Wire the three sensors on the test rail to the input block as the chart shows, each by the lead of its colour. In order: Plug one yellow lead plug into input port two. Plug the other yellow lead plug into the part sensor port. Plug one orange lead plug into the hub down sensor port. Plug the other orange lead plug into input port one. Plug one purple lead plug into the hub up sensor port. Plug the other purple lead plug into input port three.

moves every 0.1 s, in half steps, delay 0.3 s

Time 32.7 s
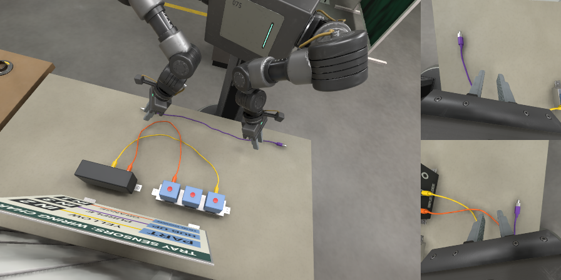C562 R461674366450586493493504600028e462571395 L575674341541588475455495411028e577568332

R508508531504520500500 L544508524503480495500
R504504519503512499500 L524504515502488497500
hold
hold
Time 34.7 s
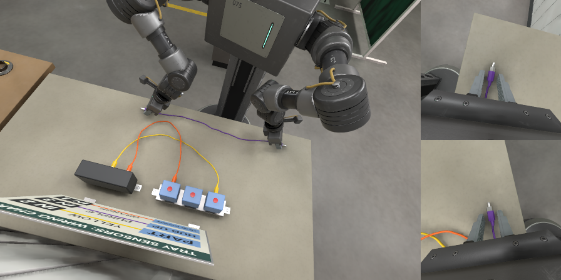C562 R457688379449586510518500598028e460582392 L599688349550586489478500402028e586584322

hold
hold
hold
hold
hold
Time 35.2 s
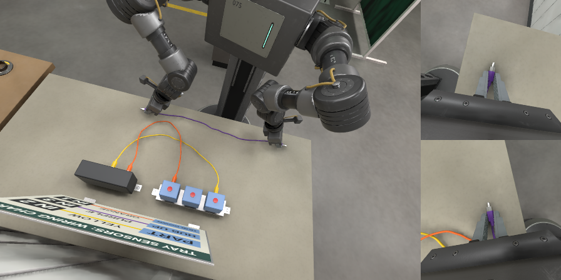C562 R457688379449586510518500598013e460582392 L599688349550586489478500402013e586584322

hold
R498492499500496500500 L497492498500504500500
R497484493500492500500 L492484495500510500500
R493470486500482500500 L479470489500518500500
R488460478500474500500e496458517 L469460482499526502500
R480454468498466499500e489450524 L451456473497534501500e467446529
R474456459496462500500 L436458466496540502500
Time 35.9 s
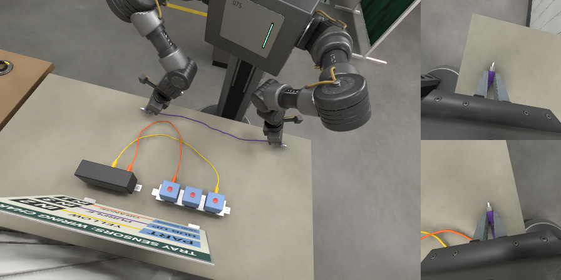C562 R457687379449586508516500599013e460580393 L599687349550586488476500403013e586583323

R470464450494460498500 L421464461493540503500
R467472443494458498500e448492536 L412470456494540506500
R465474440494458498500e442500539 L407476452493542507500
R465476440494458498500e437510543 L407476452493542507500e470464533
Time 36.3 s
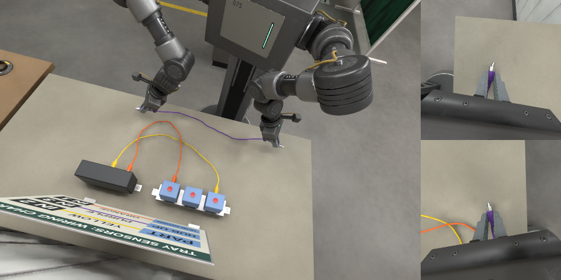C562 R453679373449586497495501600013e458572397 L590679344545586476456499410013e581574328

R468476439494458498500e432518547 L405476456491542506500e464460541
R467478443494458498500e428530549 L405476456491540506500e474466533
R466484442492458497500e435528549 L403482455493542507500e486482517
R467490441492458497500 L403490455495542508500e495496504
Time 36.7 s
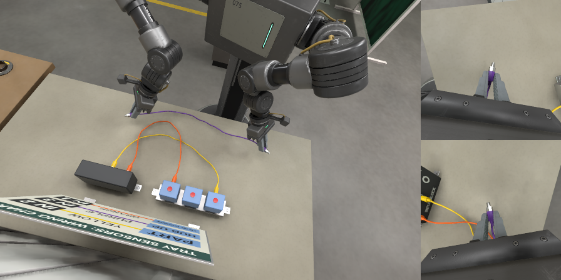C562 R446673360454586478464505593013e444572406 L570673333532586460430493429013e573565335

R470496440495458497500e454524539 L407498457497542508500e504512491
R470500440495458497500e451540540 L405502456497542508500e508522484
R470506443495458497500e456544536 L404506457497542508500e510522480
R469508445495458497500 L401508458497542508500e510526480
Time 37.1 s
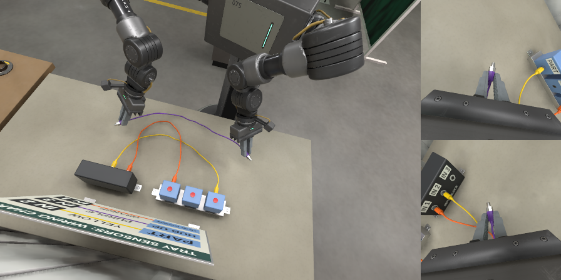C562 R441670350463586465443509581013e435576413 L554670326518585451415487448013e571563338

R470508443496458495500 L404508460499542509500e517534473
R474510445498458496500 L409510461499542509500e527552462
R477514447498458496500 L418514462498542511500e532554461
R483522453496458495500 L430522465499540509500
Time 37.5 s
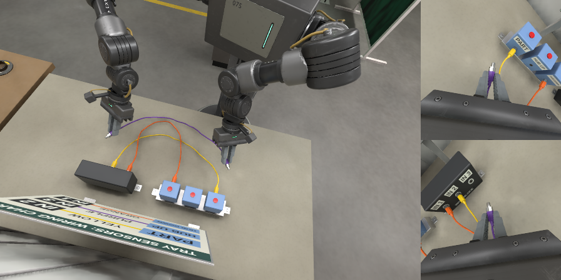C562 R434671337478585453420512559013e426584420 L532671316497585447404483477013e572569334

R486528463496462495500 L446528473499538509500
R490530475498466496500 L462530481500532507500
R496524483498476499500 L479526489501524506500
R501516491498484499500 L491518492500516504500e526528481
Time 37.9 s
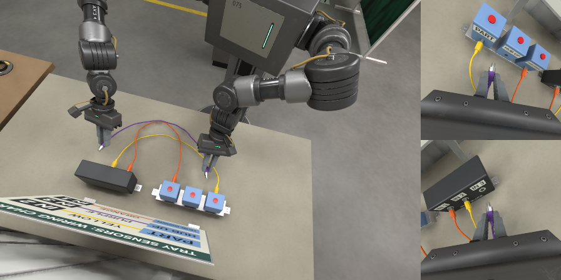C562 R430674328492585448409515538013e426588420 L518674309480584449402478501013e576577329

R503506495 L499510497501508503500
hold
R502500501
L499500502
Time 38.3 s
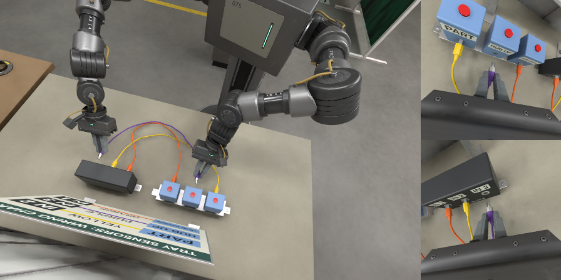C562 R428679324503584447404517521013e426593418 L513678306469583453405475519013e581582325

hold
hold
R499500497 L501500498
R500500493 L499500494
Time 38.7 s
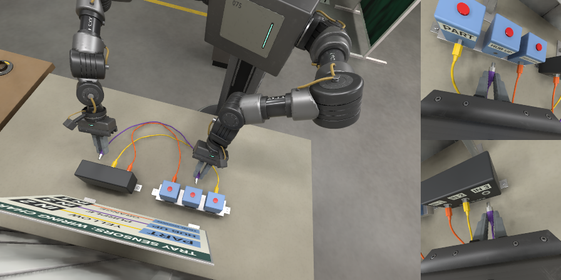C562 R428679324504584446404517520013e426594418 L513679306468583454405474519013e582584324

R499500490 L498500489
R499500487 L497500486
R497500486 L499500487
R499500487 L498500489
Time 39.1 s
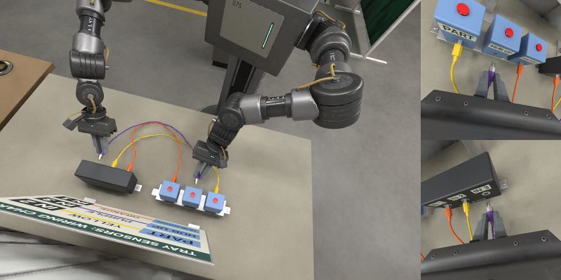C562 R428679323504584446404517520013e426594418 L513679306468583454405474519013e583584324

R498498489 L498498489
R498498489 L498498489
R498498489 L498498489
R498500489 L498500489
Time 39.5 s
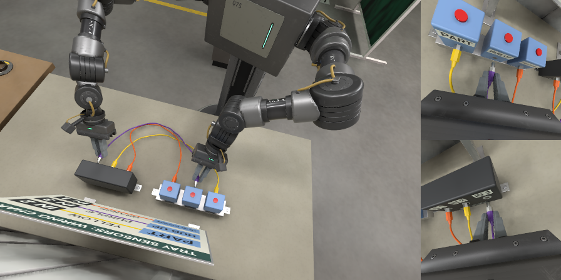C562 R428679321504584447404517520013e427595415 L512679303468583454405474519013e583584324

R498500489 L499500487
R496500488 L499500487
R497500486 L497500486
R496500483 L496500483
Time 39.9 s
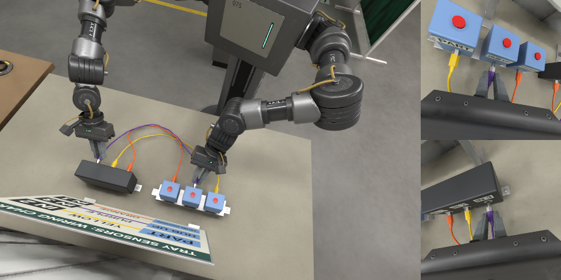C562 R428679318504584446404517520013e429595414 L512679301468583454405474519013e583585323

R497500482 L495500482
R496500481 L496500481
R497500479 L494500480
R496500476 L493500477
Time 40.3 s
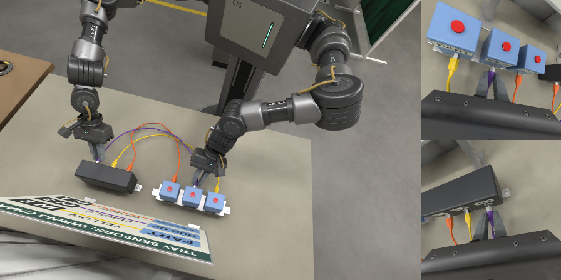C562 R427679317504585447404517520013e431596412 L511679299468583455405475519013e584585323

R495500475497500501500 L493500477
L493502477
R497500482
hold
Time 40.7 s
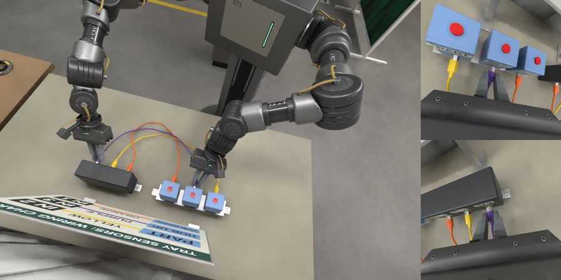C562 R427679316504585448404517520013e432597410 L511679299469584455405475519013e584586323

hold
R499500487 L496500488
R500500493 L499500494
R501500498 L498500499
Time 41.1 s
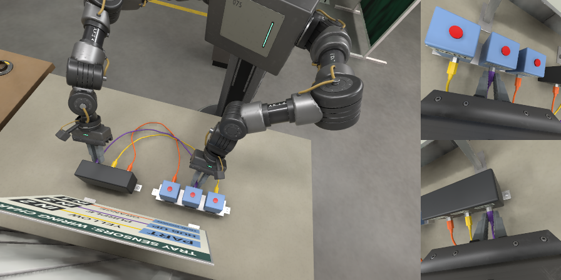C562 R427679315505585448404517520013e433597409 L511679298468584455405475519013e584586323

R502500501 L501500503
R503500502 L501500503
R502500504 L502500504
hold
